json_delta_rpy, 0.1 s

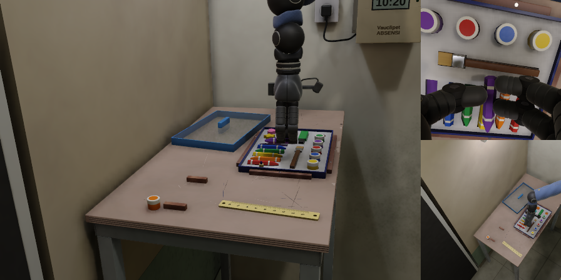R 605 -464 54, -1 7 -100, -8 99 7, 7, tips 0 -16 159, 15 13 160, -15 13 160. Base. Camera 464 622 437, 29 -90 -32, -96 -29 -5

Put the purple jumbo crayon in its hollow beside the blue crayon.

{"arm": {"position": {"x": 7.7, "y": -19.5, "z": -4.7}, "rotation": {"roll": 0.6, "pitch": 0.0, "yaw": -1.6}, "grip": 0.00}}
